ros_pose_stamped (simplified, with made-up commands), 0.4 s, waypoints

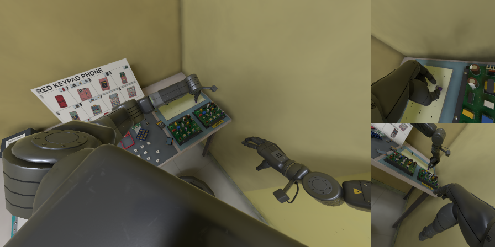R 330 -148 905, 19 23 -95, 63 72 30, 96, tips 15 -12 123, 21 106 124, 4 106 125, -13 107 122, -28 104 102. L 587 212 844, 0 0 -100, -97 -26 0, 6, tips 16 -31 124, 16 -60 125, 7 -43 73, -10 -40 64, -21 -39 58. Base. Head 26 57. Camera 60 30 1423, 48 24 -85, 44 -90 -1
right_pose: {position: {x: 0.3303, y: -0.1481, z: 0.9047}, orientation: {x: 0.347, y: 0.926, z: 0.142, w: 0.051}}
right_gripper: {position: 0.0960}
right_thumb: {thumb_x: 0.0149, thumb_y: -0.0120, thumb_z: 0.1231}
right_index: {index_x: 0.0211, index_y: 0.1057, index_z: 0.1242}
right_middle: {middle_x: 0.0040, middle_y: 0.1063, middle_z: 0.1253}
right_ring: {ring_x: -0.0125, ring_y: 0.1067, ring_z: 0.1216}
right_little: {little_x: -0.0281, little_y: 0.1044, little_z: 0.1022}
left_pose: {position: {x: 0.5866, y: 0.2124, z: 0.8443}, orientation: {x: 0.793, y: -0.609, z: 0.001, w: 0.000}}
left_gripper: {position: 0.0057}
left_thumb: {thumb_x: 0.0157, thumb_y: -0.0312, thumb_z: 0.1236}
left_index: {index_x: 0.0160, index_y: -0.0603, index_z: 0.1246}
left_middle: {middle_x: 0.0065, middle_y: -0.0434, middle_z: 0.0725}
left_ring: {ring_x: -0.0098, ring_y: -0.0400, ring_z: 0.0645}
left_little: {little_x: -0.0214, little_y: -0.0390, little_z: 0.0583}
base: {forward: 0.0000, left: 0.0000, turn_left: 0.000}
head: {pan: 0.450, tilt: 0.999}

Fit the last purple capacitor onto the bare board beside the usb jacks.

right_pose: {position: {x: 0.3293, y: -0.1472, z: 0.9052}, orientation: {x: 0.347, y: 0.926, z: 0.141, w: 0.052}}
right_ring: {ring_x: -0.0126, ring_y: 0.1067, ring_z: 0.1216}
left_pose: {position: {x: 0.5866, y: 0.2124, z: 0.8323}, orientation: {x: 0.791, y: -0.612, z: -0.001, w: 0.003}}
left_gripper: {position: 0.0000}
left_thumb: {thumb_x: 0.0154, thumb_y: -0.0359, thumb_z: 0.1244}
left_index: {index_x: 0.0160, index_y: -0.0565, index_z: 0.1252}
left_middle: {middle_x: 0.0065, middle_y: -0.0433, middle_z: 0.0749}
left_ring: {ring_x: -0.0101, ring_y: -0.0399, ring_z: 0.0665}
left_little: {little_x: -0.0211, little_y: -0.0390, little_z: 0.0601}
head: {pan: 0.447, tilt: 0.997}
